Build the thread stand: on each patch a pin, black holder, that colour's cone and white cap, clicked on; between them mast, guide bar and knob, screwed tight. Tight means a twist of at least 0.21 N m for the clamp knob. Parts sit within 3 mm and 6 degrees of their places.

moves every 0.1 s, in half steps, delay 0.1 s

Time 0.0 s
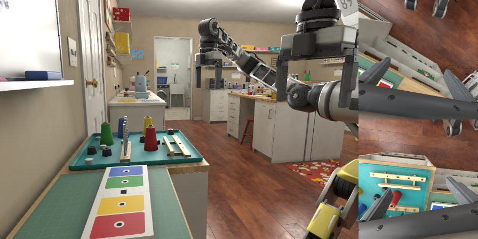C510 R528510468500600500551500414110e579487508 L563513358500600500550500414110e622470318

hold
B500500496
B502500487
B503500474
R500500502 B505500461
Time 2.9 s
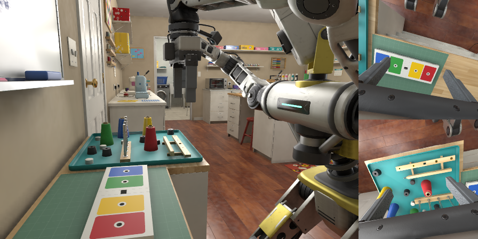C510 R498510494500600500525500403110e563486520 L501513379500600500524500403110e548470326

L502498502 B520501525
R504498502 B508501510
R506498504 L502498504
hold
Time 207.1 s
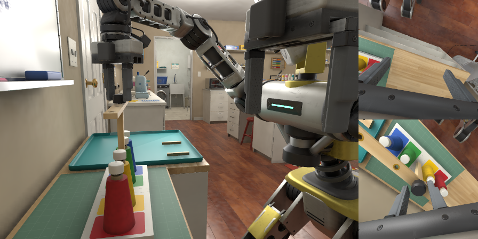C510 R466514382500600500591500458038e512465437 L531513314500600500531500405110e587485277

R500500500500408500500
R500502500500396500500
R500500500502392500500
R500500500502390500500
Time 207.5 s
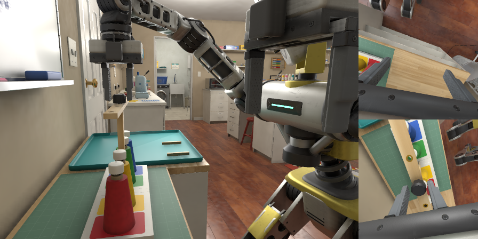C510 R466514382500600500598500519038e510468439 L531513314500600500531500405110e587485277

R500500500500390500500e490510506
R500502500500390500500
R500500500500390500500
R500500500500390500500
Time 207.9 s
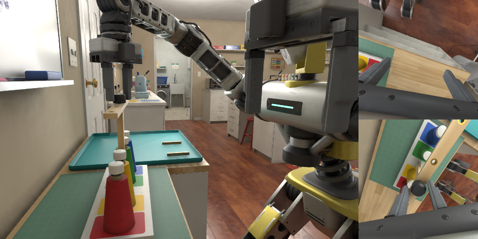C510 R466514382500600500553500585038e507470440 L531513314500600500531500405110e587485277

R500500500500388500500
R500500500500388500500
R500500500500390500500
R500500500500390500500e494510502
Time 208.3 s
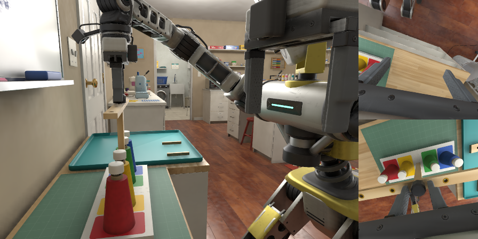C510 R466514382500600500472500596038e504474441 L531513314500600500531500405110e587485277

R500500500500390500500
R500500500500390500500
R500502500500390500500
R500500500500388500500
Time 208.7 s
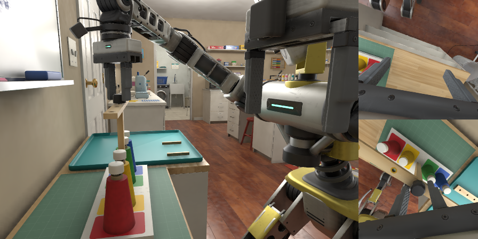C510 R466514382500600500411500545038e502477442 L531513314500600500531500405110e587485277

R500500500500388500500
R500500500500390500500e496506500
R500502500500390500500
R500500500500390500500
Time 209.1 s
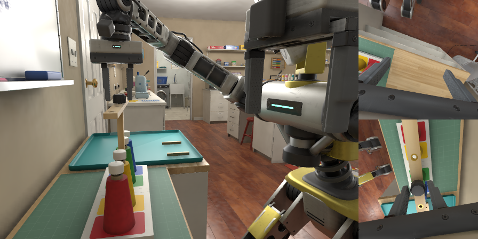C510 R466514382500600500407500464038e500479442 L531513314500600500531500405110e587485277

R500500500500390500500
R500500500500390500500
R500500500500388500500
R500500500500390500500e500500500
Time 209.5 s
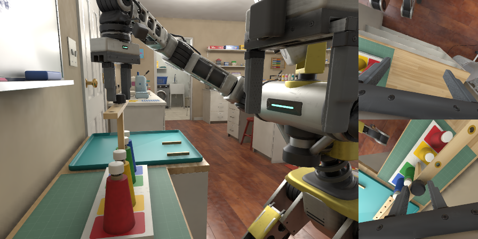C510 R466514382500600500463500407038e499482442 L531513314500600500531500405110e587485277

R500500500500398500500e504492500
R500500500500408502500
R500500498500440500500
R500500500500476500500
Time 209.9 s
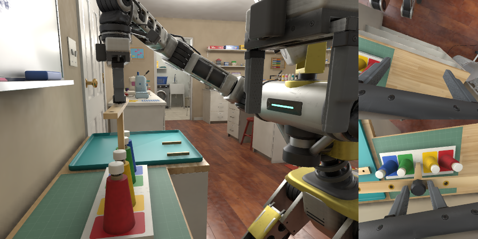C510 R466514382500600500538500408038e499482442 L531513314500600500531500405110e587485277

hold
R500500500500500500462
R500500500
hold
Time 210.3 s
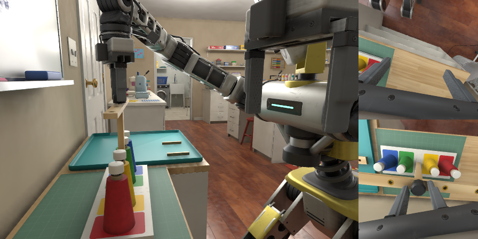C510 R466514382500600500548500412030e499482442 L531513314500600500531500405110e587485277

hold
R500500500500502500500
R500502500500528500500
R500502500500562500500
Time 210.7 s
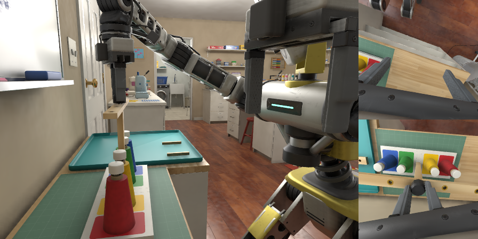C510 R466514382500600500545500411028e499482442 L531513314500600500531500405110e587485277

R500502500500586500500
R500502500500598500500e508486500
R500502500500602500500
R500502500500602500500
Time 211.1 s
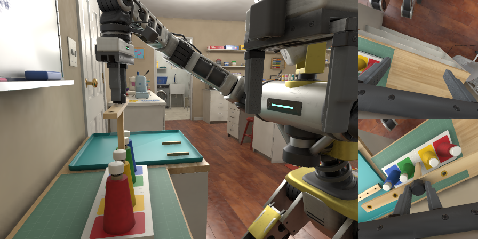C510 R466514382499600500482500402028e500480442 L531513314500600500531500405110e587485277

R500502500500604500500
R500502500498604500500
R500502500498604500500e508486500
R498502498498604500500
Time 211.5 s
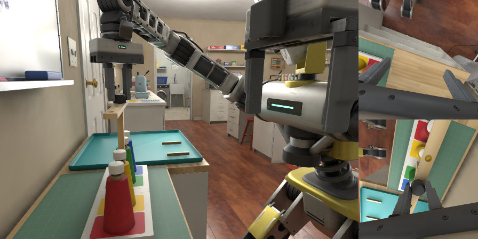C510 R466514382500600500418500443028e501478442 L531513314500600500531500405110e587485277

R498502498500604500500
R498502498500602500500
R500502500498602502500
R500502500498604502500e512482503
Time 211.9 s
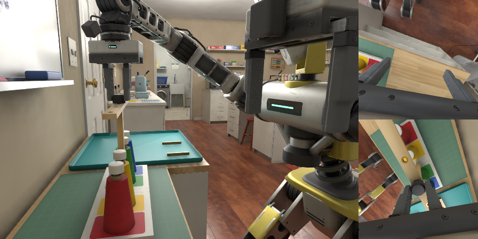C510 R466514382500600501401500516028e503476441 L531513314500600500531500405110e587485277

R498502500500604500500
R498502498500604500500
R500502498500604502500
R500502500500604502500
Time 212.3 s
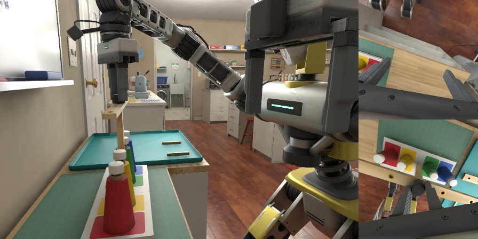C510 R466514382500600500442500581028e505473441 L531513314500600500531500405110e587485277

R498502500500604500500
R498502500500602500500e514482495
R500502498500602502500
R500502500500604502500
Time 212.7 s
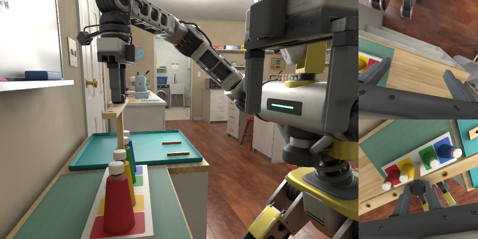C510 R466514382500600500515500599028e507470440 L531513314500600500530500405110e587485277

R498502500500604500500
R498502500500604500500e504498498
R500502498500604502500
R500502500500604502500e500500502
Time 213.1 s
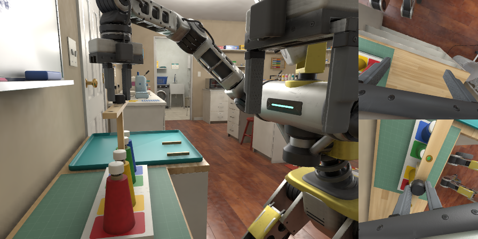C510 R466514382500600500580500560028e509468438 L531513314500600500531500405110e587485277

R498502500500602500500
R498502500498602500500
R498502500500596502500
R500502500500586502500
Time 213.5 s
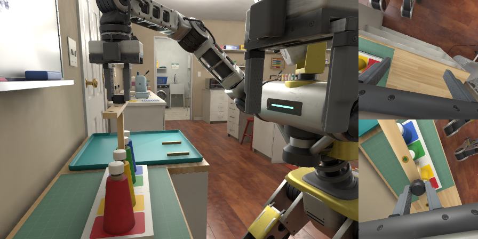C510 R466514382500600500599500488028e510467438 L531513314500600500531500405110e587485277

R498500500500556500500
R498500500500522500500
hold
hold
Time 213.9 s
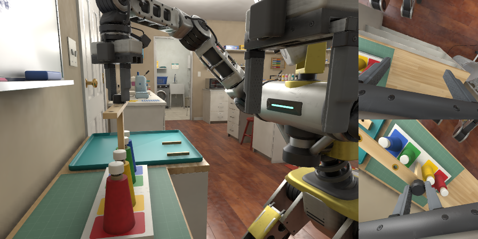C510 R466514382500600500590500456028e512466437 L531513314500600500531500405110e587485277

R500500500500500502510
hold
hold
hold
R500500500500486500500
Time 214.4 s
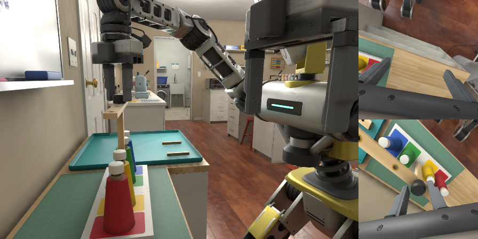C510 R466514382500600500590500455038e512465437 L531513314500600500531500405110e587485277

R500500500500452500500
R500500500500420500500
R500500500500402500500
R500500500500394500500
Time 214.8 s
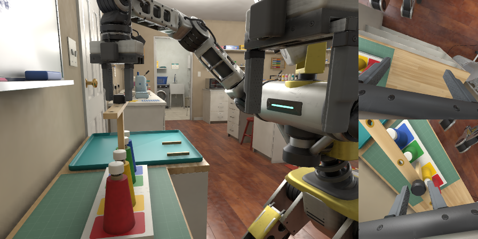C510 R466514382500600500599500487038e511467438 L531513314500600500531500405110e587485277

R500500500502390500500e490512506
R500500500502388500500
R500500500500390500500
R498500500500390500500
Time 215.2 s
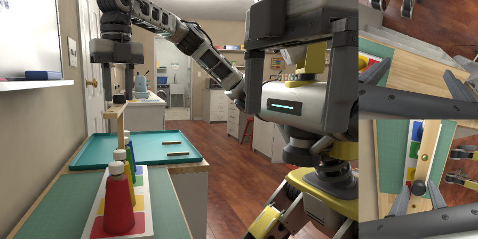C510 R466514382500600500577500563038e508470440 L531513314500600500531500405110e587485277

R500500500500390500500
R502500498500388500500
R500502500500388500500e492510504
R500502502500390500500
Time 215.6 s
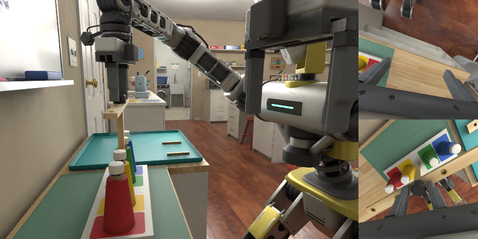C510 R466514382500600500505500600038e505473441 L531513314500600500531500405110e587485277

R500500500500390500500
R500500500500390500500
R500500500500390500500
R500500500500388500500
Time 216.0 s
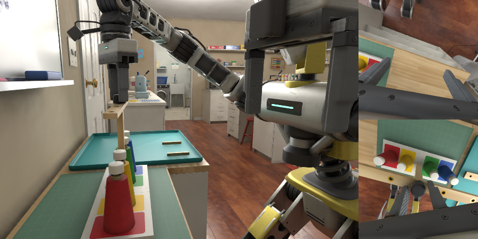C510 R466514382500600500430500571038e503476442 L531513314500600500531500405110e587485277

R500500500500388500500
R500500500500390500500e496506500
R500500500500390500500
R500500500500390502500
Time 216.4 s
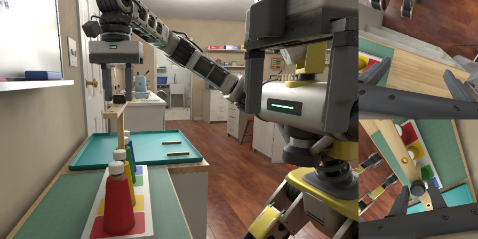C510 R466514382500600500400500496038e501479442 L531513314500600500531500405110e587485277

R500502500500390500500
R500500500502388500500
R500500498502388500500
R500500500500390500500
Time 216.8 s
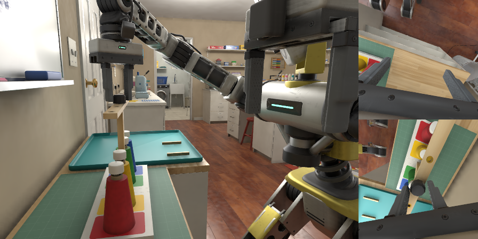C510 R466514382500600500436500423038e499481442 L531513314500600500531500405110e587485277

R500500500500390500500e498502502
R500500500500392500500e504492502
R500500498500400500500
R500500500500422500500
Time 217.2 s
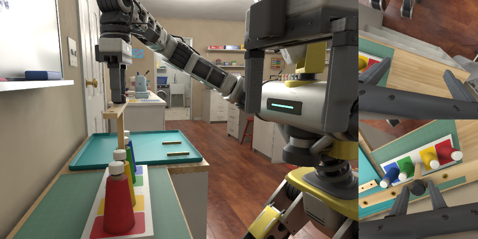C510 R466514382500600500512500401038e499482442 L531513314500600500530500405110e587485277

R500500500500460500500
hold
hold
R500500500500500500462
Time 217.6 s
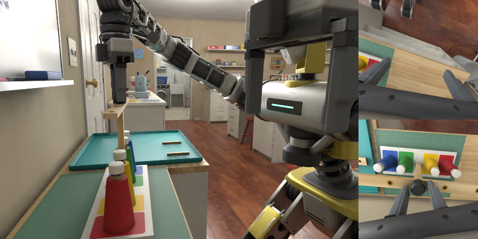C510 R466514382500600500546500411038e498483442 L531513314500600500531500405110e587485277

hold
hold
hold
R500500500500514500500
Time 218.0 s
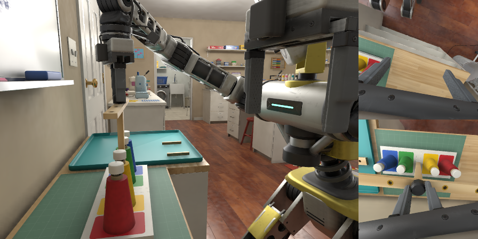C510 R466514382500600500547500412028e498483442 L531513314500600500531500405110e587485277

R500502500500548500500
R500502500500580500500
R500502500500598500500e508486500
R500502500500608500500
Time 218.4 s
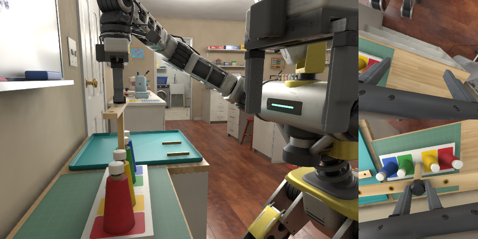C510 R466514382499600500515500401028e499482442 L531513314500600500531500405110e587485277

R500502500500610500500
R500502500498610500500
R500502500498612500500
R500502500498612500500e508484498
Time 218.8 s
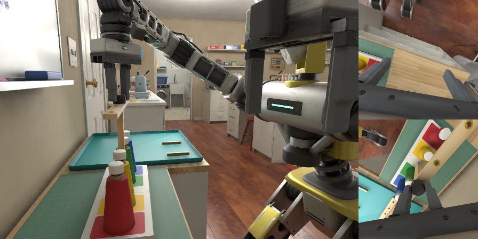C510 R466514382499600500439500421028e500479442 L531513314500600500531500405110e587485277

R498502498498610500500
R498502498498610500500
R498502498498612500500
R500502498500612502500
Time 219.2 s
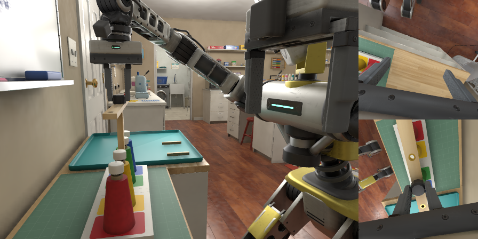C510 R466514382500600500400500492028e502477441 L531513314500600500531500405110e587485277

R500502500500610502500e512482499
R500502500498610502500
R498502500498610500500
R498502500500612500500
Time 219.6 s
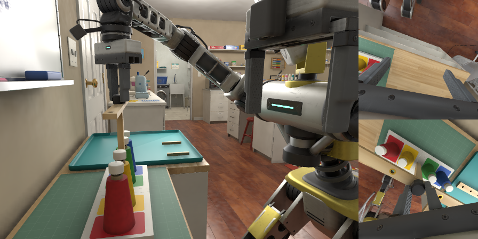C510 R466514382500600500427500568028e504473441 L531513314500600500531500405110e587485277

R498502498500612500500
R500502500500610502500e516482495
R500502500500610502500
R500502500500610500500
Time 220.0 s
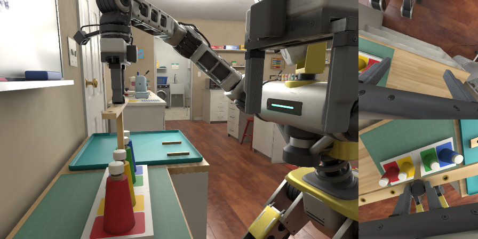C510 R466514382500600500501500600028e507471440 L531513314500600500531500405110e587485277

R498500500498612500500
R498500498500612500500
R500502498500610502500e504494498
R500502500500610502500e498500506
